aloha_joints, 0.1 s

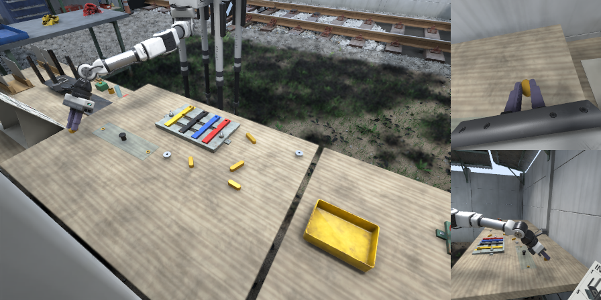R joints -30 95 103 54 106 45 -41, 1066 64 72, 70 7 -72, 10 -100 0, 17. Torso joints 625. Base. Camera 1340 952 615, -61 -37 -70, -52 85 0
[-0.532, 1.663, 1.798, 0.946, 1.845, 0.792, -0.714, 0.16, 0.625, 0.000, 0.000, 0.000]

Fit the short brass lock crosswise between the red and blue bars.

[-0.653, 1.733, 1.824, 1.126, 1.918, 0.859, -0.929, 0.00, 0.625, 0.000, 0.000, 0.000]
